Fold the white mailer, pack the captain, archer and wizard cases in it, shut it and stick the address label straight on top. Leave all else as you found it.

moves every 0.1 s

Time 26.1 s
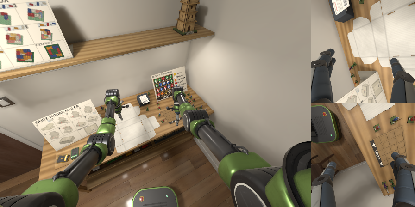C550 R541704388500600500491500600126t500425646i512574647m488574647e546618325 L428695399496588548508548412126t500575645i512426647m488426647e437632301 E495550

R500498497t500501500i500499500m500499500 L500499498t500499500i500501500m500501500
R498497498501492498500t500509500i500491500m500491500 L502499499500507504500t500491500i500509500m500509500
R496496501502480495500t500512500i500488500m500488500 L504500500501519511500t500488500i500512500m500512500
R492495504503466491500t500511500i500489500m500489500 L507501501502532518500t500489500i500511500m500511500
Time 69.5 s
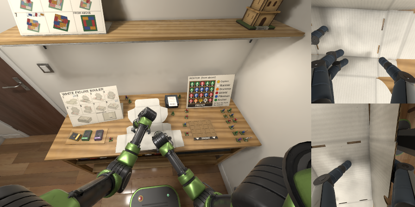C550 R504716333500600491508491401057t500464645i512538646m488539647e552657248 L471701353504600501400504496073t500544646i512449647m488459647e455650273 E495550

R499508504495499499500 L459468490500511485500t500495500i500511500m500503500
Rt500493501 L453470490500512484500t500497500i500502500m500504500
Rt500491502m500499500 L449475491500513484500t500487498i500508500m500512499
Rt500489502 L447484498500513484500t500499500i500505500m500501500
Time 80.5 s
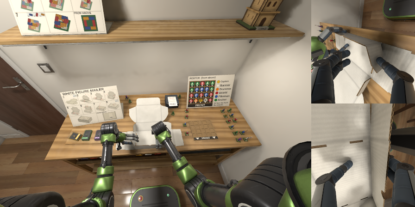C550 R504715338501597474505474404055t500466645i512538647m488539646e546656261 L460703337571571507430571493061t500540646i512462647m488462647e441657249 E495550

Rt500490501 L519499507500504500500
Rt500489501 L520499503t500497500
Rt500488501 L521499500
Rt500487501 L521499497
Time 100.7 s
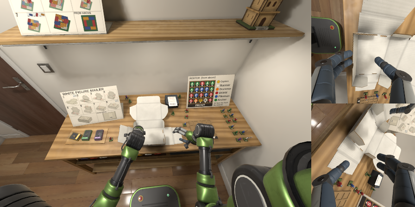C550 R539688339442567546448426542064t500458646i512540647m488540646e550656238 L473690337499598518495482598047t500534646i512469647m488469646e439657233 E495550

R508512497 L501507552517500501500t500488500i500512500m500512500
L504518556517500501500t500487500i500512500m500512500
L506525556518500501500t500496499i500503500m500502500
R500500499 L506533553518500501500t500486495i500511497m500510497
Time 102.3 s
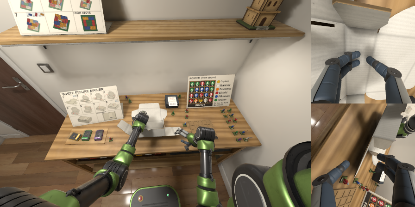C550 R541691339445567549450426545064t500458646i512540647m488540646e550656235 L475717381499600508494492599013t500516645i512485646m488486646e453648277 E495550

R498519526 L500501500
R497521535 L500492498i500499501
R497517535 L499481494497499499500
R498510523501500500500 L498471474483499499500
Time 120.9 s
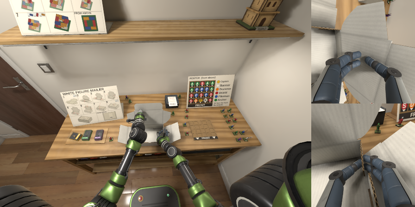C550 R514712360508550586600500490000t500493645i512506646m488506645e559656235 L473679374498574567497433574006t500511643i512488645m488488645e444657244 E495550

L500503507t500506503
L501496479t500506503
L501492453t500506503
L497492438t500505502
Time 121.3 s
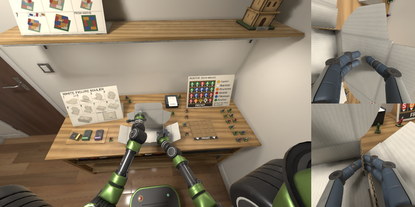C550 R514712360508550586600500490000t500493645i512506646m488506645e559656235 L473678369498574567497433574014t500516646i512485646m488485647e442657240 E495550

L491493437t500504501i500499500m500499500
L484494446t500500499
L479495457498498498500
L474499467491487488500t500498499
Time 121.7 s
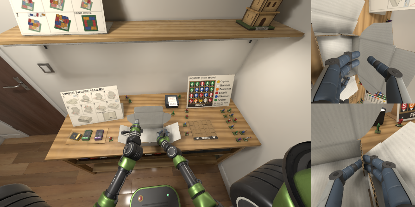C550 R515712360508550586600500490000t500493645i512506646m488506645e559656235 L468676349498574567496433574017t500518646i512485646m488484647e434655222 E495550

L471504473484476478500
L470508476480468470500
L468511478479465468500
L467512478480463467500
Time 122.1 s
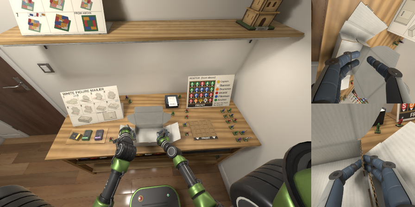C550 R514712360508550586600500490000t500493645i512506646m488506645e559656235 L457678340505587550452458577016t500517646i512484646m488484647e435654219 E495550

L467512478481463467500
L467512478482463467500
L466513478482463467500
L465515480483462467500
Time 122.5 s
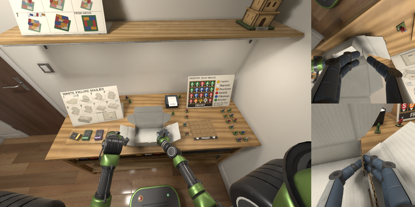C550 R515712360508550586600500490000t500493645i512506646m488506645e559656235 L445683331523591536413503550016t500517646i512484646m488484647e441655220 E495550

L464517483484462466500
L464521489484462466500
L464524495485463466500
L465528501485463466500
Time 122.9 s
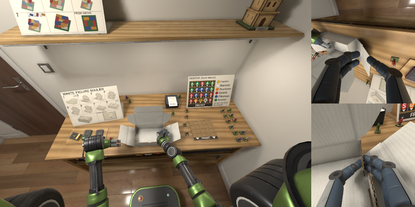C550 R514712360508550586600500490000t500493645i512506646m488506645e559656235 L433690326545582535412548502016t500517646i512484646m488484647e446656227 E495550

L466531507486465467500
L470537512489471472500
L475541516492478479500
L484539516495487488500
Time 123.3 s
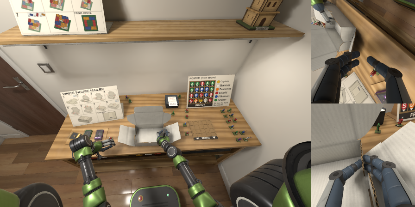C550 R515712360508550586600500490000t500493645i512506646m488506645e559656235 L422703330559568544442573464016t500517646i512484646m488484647e444657238 E495550

L493532514
L499519508
hold
hold
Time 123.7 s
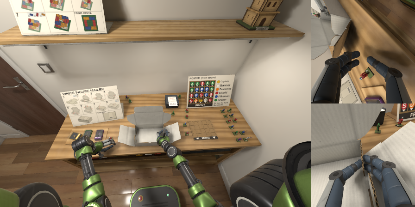C550 R515712360508550586600500490000t500493644i512506646m488506645e559656235 L420711333560566545447575460016t500517646i512484646m488484647e441657242 E495550

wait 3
L501500501
hold
hold
L511501507t500501500i500499500m500499500
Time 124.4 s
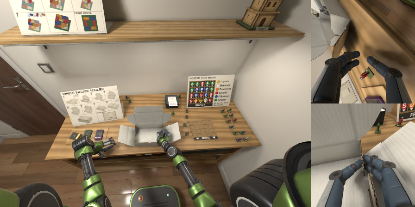C550 R515712360508550586600500490000t500493644i512506646m488506645e559656235 L420711334559567545447574460016t500517646i512484646m488484647e441657242 E495550

L520502513
L527503517
L528501517500501500500t500504500i500496500m500496500
L525490516500504500500t500505500i500494500m500494500
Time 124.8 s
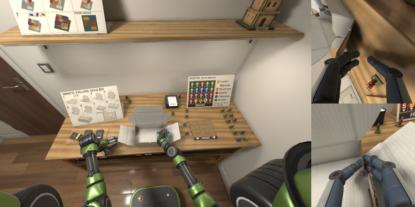C550 R515712360508550586600500490000t500493644i512506646m488506645e559656235 L428712339559567545447574460018t500519646i512483646m488483647e441657243 E495550

L522479515500508500500t500503500i500496500m500496500
L520475515500511500500t500506500i500493500m500493500
L521477515500513500500t500503500i500496500m500496500
L523481516500516500500t500508500i500490500m500492500
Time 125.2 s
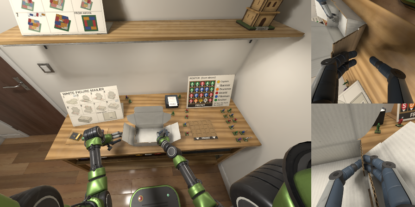C550 R515712360508550586600500490000t500493644i512506646m488506645e559656235 L436704344564567537442574466031t500525646i512477646m488476647e440657248 E495550

L525484517500518500500t500503500i500494500m500497500
L526488517500519499500t500508500i500487500m500492500
L525492517500519499500i500489500
L522495514500516500500i500490500
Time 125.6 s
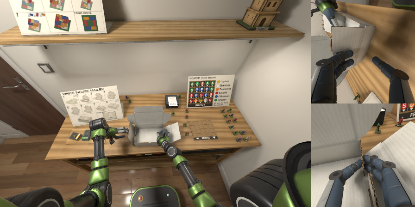C550 R515712360508550586600500490000t500493644i512506646m488506645e559656235 L445700349571567522436575481046t500532646i512467646m488469647e438655258 E495550

L520496511500514501500i500493500
L520493508499512506500
L521490506498511511500i500497500
L523491505498511516500
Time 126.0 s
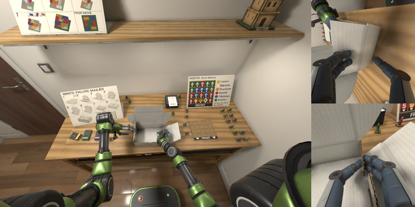C550 R515712360508550586600500490000t500493644i512506646m488506645e559656235 L452697352569571509429570491050t500534646i512465646m488467647e439654264 E495550

L524497504498510518500i500497501
L523503503498507520500
L521507502499503522500i500497502
L518510501499500523500i500498501
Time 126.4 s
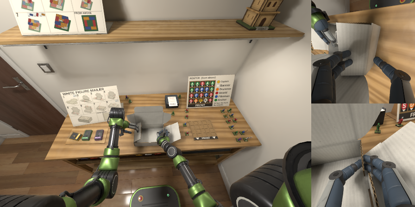C550 R515712360508550586600500490000t500493644i512506646m488506645e559656235 L459698353551586501414551497050t500534646i512464646m488468647e443653268 E495550

L515512501499500522500i500500501
L511514500499500520500m500498500
L508516500500500518500i500503500m500499500
L505518499500500515500i500504500m500498501
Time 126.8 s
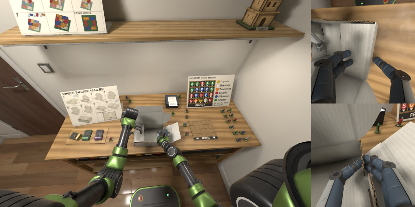C550 R515712360508550586600500490000t500493644i512506646m488506645e559656235 L462702353528596501404528497050t500534646i512464647m488469646e448652269 E495550

L502520498500500512500t500495500i500505500m500503501
L501521498499500508500i500506500m500504501
L501520499499499506500t500495499i500501499m500500501
L500517499499499505500t500494500m500498500
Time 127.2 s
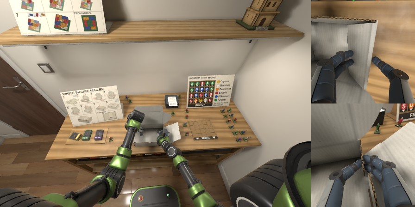C550 R514712360508549587600500490000t500493644i512506646m488506645e559656235 L463708353517599501401517497042t500529646i512469647m488471647e450652270 E495550

L499513500500500505500t500494499i500505499m500504499
L497510500500500506500t500496499
L496508500500500508500t500497498i500507499m500507499
L496506499500500509500t500497499
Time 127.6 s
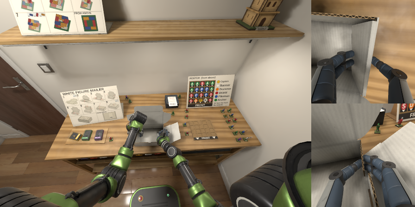C550 R514712360508549587600500490000t500493644i512506646m488506645e559656235 L462712353510600500401510497035t500524644i512472646m488472646e451652271 E495550

L496505499500500509500t500497500i500504500m500504500
L496503500500499509500t500498500
L497503500499499508500t500498500i500503500m500503500
L499504500t500498500i500503500m500503500
